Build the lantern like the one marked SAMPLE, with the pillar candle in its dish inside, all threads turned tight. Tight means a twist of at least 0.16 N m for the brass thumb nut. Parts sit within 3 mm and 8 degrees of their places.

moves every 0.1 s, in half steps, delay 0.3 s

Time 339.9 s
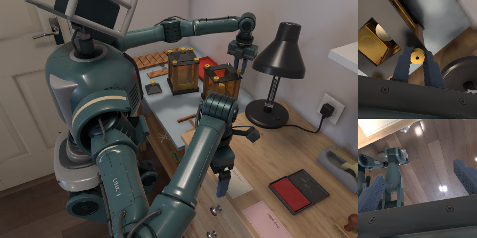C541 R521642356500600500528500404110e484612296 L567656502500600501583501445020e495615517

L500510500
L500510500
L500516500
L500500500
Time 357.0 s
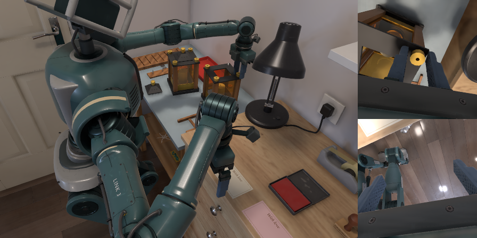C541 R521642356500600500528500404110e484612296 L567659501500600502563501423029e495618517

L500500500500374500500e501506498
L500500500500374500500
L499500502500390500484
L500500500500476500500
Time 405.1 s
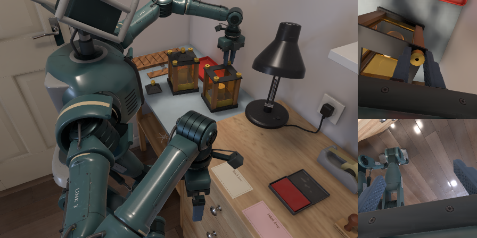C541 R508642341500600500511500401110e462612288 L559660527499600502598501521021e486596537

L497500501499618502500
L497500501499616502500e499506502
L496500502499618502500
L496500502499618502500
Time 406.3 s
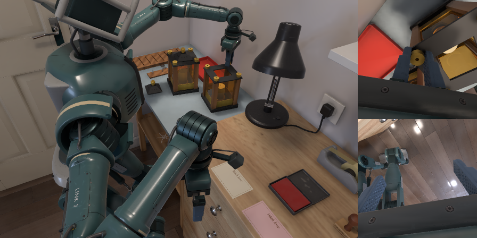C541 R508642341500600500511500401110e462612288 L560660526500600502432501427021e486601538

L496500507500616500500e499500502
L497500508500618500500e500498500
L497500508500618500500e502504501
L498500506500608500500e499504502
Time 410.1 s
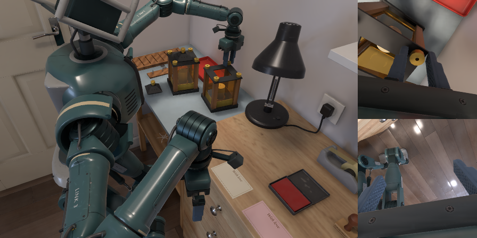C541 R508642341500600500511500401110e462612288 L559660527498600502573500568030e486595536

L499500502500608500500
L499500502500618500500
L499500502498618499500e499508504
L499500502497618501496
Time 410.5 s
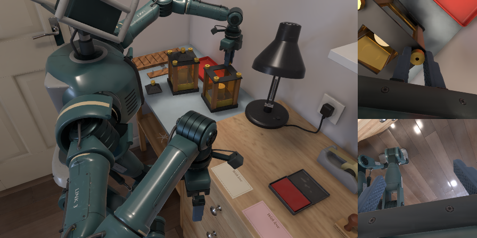C541 R508642341500600500511500401110e462612288 L559660527499600502574500568021e486595536

L499500502499618502500
L499500502500618500500e501508503
L499500502500618500500
L497500501499616502500e500502500
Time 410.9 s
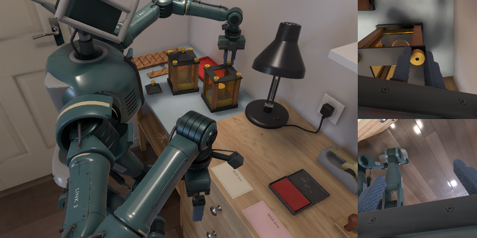C541 R508642341500600500511500401110e462612288 L559660527499600502598501479021e486597537

L497500501499616502500
L496500502499618502500
L496500502499618502500e499504502
L496500502499618502500
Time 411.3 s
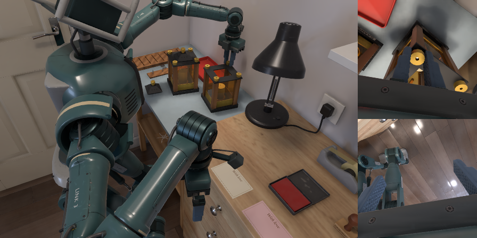C541 R508642341500600500511500401110e462612288 L559660527499600502550502413021e486598537

L496500502500618500500
L498500503499618502500e499508502
L498500503499616502500
L497500505500616500500e499500502
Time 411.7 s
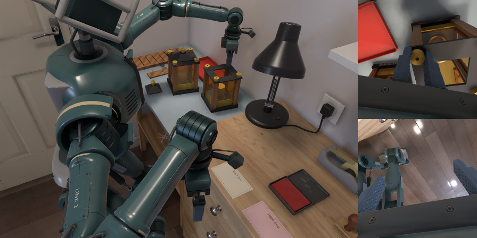C541 R508642341500600500511500401110e462612288 L560660526499600502468502405021e486600538

L497500505500618500500
L497500505500618500500
L497500505500616500500
L497500505500616500500e502502501
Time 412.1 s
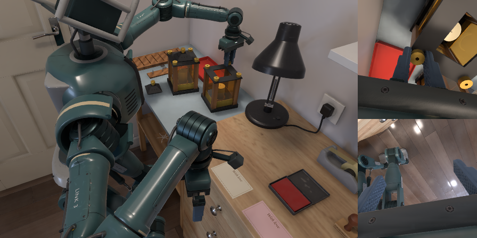C541 R508642341500600500511500401110e462612288 L559660526499600502408500461021e486601538

L498500506500616500500
L498500506500610500500
L498498506500570500500
L499498504500528500500
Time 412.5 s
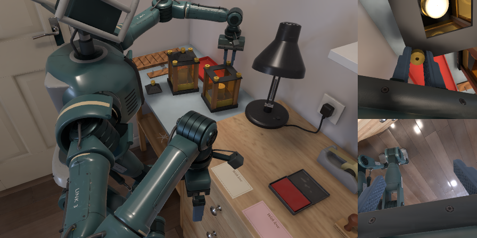C541 R508642341500600500511500401110e462612288 L559660526499600502410498543021e486602539

hold
hold
L500500500500500500500
hold
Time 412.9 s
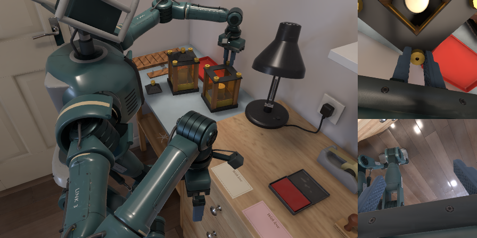C541 R508642341500600500511500401110e462612288 L559660526499600501428498569021e486603539

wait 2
L499500502502450501515
L499500504502404501509
L499498504502384501500e498494499
L499498502503382499500
L501498498503382499500
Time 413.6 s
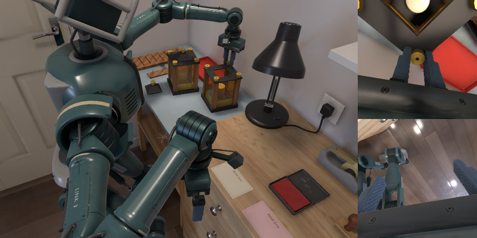C541 R508642341500600500511500401110e462612288 L559660527498600502414498551027e486603539

L499502497500382500500e501492498
L500502500500382500500
L500500500500384500500
L500500500502382501500
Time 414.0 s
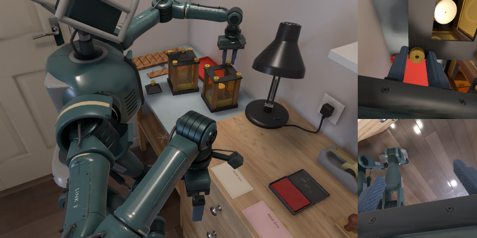C541 R508642341500600500511500401110e462612288 L559660527499600502405499470030e486602538

L500500500502382501500e499490497
L500500500503382499500
L500498500501384498500
L500500500500382500500
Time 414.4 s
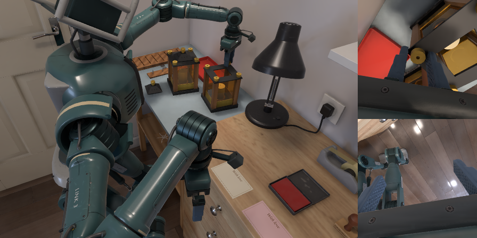C541 R508642341500600500511500401110e462612288 L559660527498600502459501409030e486601538

L500500500500382500500e501494498
L501500498500382500500
L501498498503384499500
L500500500502384501500e499492497
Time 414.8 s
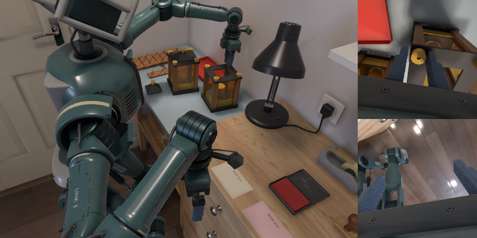C541 R508642341500600500511500401110e462612288 L559660527499600502541502409030e486600538

L500502500500382500500
L500500500501382498500
L500500500503382499500e499490497
L500500500500382500500
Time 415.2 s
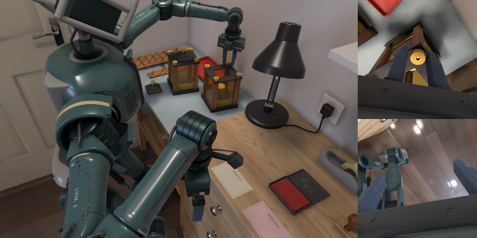C541 R508642341500600500511500401110e462612288 L559660527498600502595502469030e486598538

L500498500500382500500
L499500502500384500500e499490497
L500500500502398501484
L500500500500476500500
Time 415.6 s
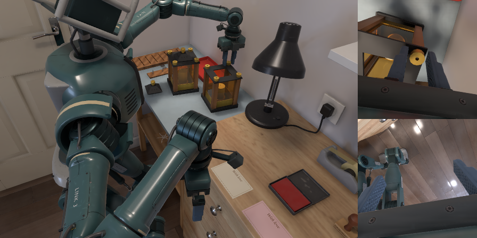C541 R508642341500600500511500401110e462612288 L559660527499600502586500551030e486597537

L500500500500562500492
L500500500500608500500
L500500500500618500500e499504502
L500500500498618499496
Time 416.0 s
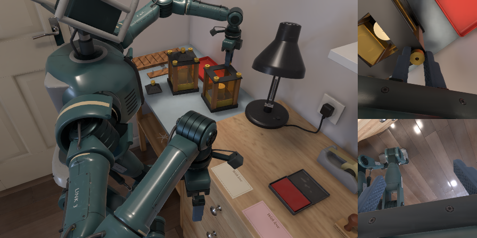C541 R508642341500600500511500401110e462612288 L559660527499600502558499581021e486597537

L500500500497618501500
L499500502497618501500e499504502
L497500501500618500500
L497500501500618500500
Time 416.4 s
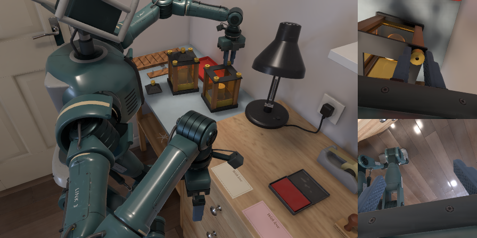C541 R508642341500600500511500401110e462612288 L559660527499600502598501522021e486598537

L497500501499618502500
L497500501499618502500e500502500
L497500501499616502500
L496500502499618502500
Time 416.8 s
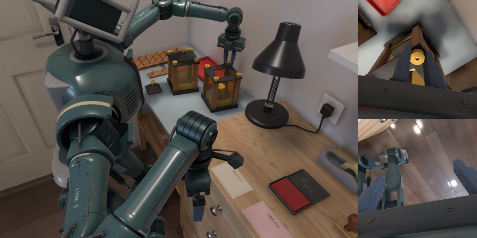C541 R508642341500600500511500401110e462612288 L559660527499600502574502433021e486600538

L496500502499618502500e499506502
L496500502500616500500
L496500502500618500500
L496500502499618502500e500502500
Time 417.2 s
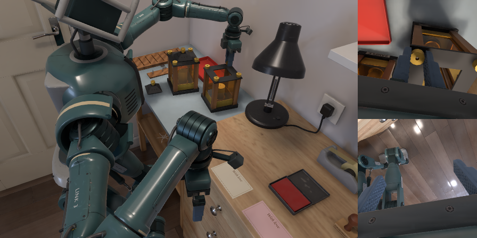C541 R508642341500600500511500401110e462612288 L560660526499600502499502400021e486601538

L497500505499618502500
L497500505500616500500
L497500505500616500500e499502502
L497500505500618500500
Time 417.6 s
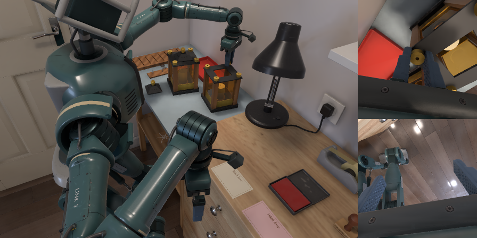C541 R508642341500600500511500401110e462612288 L559660526499600502425500434021e486602538

L497500505500618500500
L497500505500616500500e499502502
L499500504500610500500
L499500504502570501500
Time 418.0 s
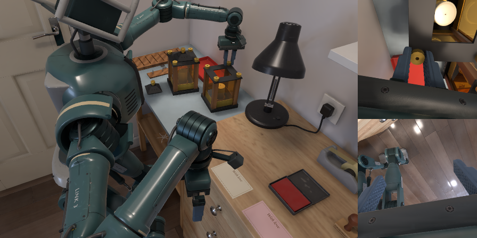C541 R508642341500600500511500401110e462612288 L559660526499600501401499513021e486603539

L499500504502528501500
hold
hold
L499500504500452500515
